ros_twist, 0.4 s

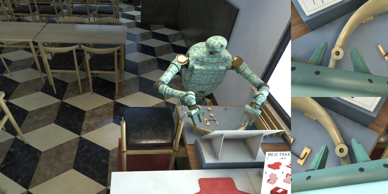R 618 -152 862, 43 39 -82, 68 -73 1, 56. L 604 220 867, 45 -36 -82, -63 -78 0, 56. Base. Camera 1651 -620 1976, -76 5 -65, 2 100 5

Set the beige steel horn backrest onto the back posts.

right_twist: {linear: {x: -0.001, y: 0.000, z: -0.009}, angular: {x: 0.00, y: 0.00, z: 0.00}}
right_gripper: {position: 0.056}
left_twist: {linear: {x: 0.000, y: 0.001, z: -0.009}, angular: {x: 0.00, y: 0.00, z: 0.00}}
left_gripper: {position: 0.056}
cmd_vel: {linear: {x: 0.000, y: 0.000}, angular: {z: 0.000}}
